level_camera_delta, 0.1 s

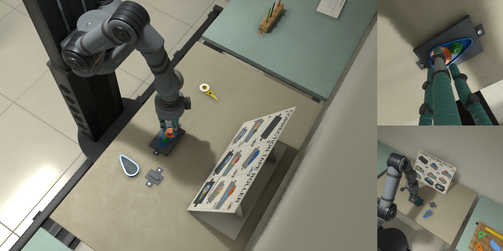R -35 1253 673, 0 100 0, -37 0 -93, 33. Camera 1308, 2 88 48, 100 -3 0

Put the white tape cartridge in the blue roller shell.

R515486523500486500524
